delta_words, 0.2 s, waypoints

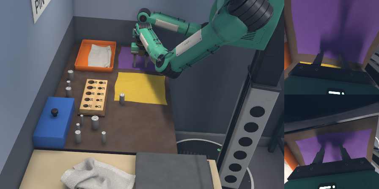R 66 878 1631, 0 100 0, 100 0 -1, 50. L 63 877 1453, 0 100 0, 100 0 -1, 50. Base. Camera 899, 5 60 80, 100 -8 0

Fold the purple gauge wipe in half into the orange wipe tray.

R down 2 tipaway 0 L down 1 B500500500
